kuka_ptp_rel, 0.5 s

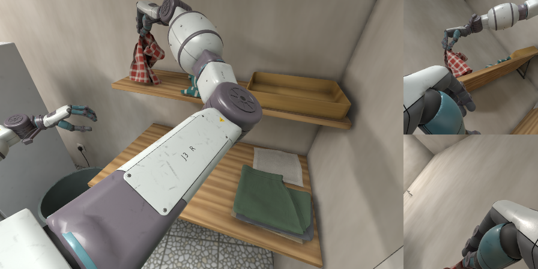R joints 106 17 -60 66 99 -35 -23, 935 161 1400, 37 61 -70, 36 60 72, 0, tips 21 49 154, 29 61 154, 6 62 156. L joints 23 51 0 101 -48 37 104, 700 354 1027, 58 -58 -58, -41 41 -82, 37, tips 21 -29 153, 30 -87 155, 6 -87 155. Torso joints 502. Base. Camera 148 -380 1504, 78 26 -57, 33 -94 2

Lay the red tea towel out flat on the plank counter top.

R: PTP_REL {A1 2.53, A2 6.51, A3 -2.06, A4 10.76, A5 -2.39, A6 -1.01, A7 10.08}
L: PTP_REL {A1 -0.11, A2 0.02, A3 0.06, A4 0.11, A5 0.00, A6 -0.05, A7 0.00}
